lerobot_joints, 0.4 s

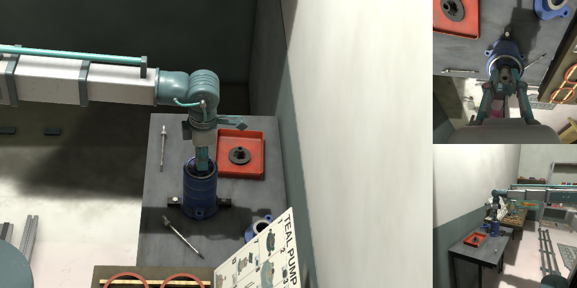R joints 0 86 125 125 0 -86 171, 758 -5 141, 0 0 -100, 15 -99 0, 24. Torso joints 706. Base. Camera 745 -977 1252, 3 68 -73, 100 0 4
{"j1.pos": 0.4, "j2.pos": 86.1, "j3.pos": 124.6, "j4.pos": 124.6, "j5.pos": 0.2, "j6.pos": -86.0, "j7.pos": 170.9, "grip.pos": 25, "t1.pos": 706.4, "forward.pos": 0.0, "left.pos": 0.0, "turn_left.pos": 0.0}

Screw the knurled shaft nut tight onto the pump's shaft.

{"j1.pos": 0.4, "j2.pos": 86.0, "j3.pos": 124.7, "j4.pos": 124.7, "j5.pos": 0.2, "j6.pos": -85.8, "j7.pos": 170.8, "grip.pos": 38, "t1.pos": 706.3, "forward.pos": 0.0, "left.pos": 0.0, "turn_left.pos": 0.0}
